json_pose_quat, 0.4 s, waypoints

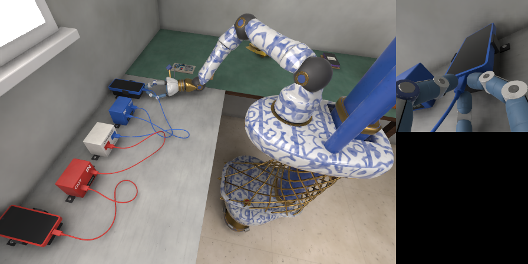R 703 -94 848, 94 34 -4, 11 -42 -90, 14, tips 0 -14 145, 13 8 146, -11 10 145. Base. Camera 344 624 1447, 9 -64 -76, -98 -19 5
{"arm": {"position": [0.703, -0.094, 0.848], "rotation": [0.464, -0.667, 0.275, -0.514], "gripper": 0.014, "thumb": [0.000, -0.014, 0.145], "index": [0.013, 0.008, 0.146], "middle": [-0.011, 0.010, 0.145]}, "base": [0.000, 0.000, 0.000]}

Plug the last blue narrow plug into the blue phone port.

{"arm": {"position": [0.692, -0.118, 0.859], "gripper": 0.030, "thumb": [0.000, -0.020, 0.146], "index": [0.016, 0.010, 0.147], "middle": [-0.027, 0.014, 0.147]}}
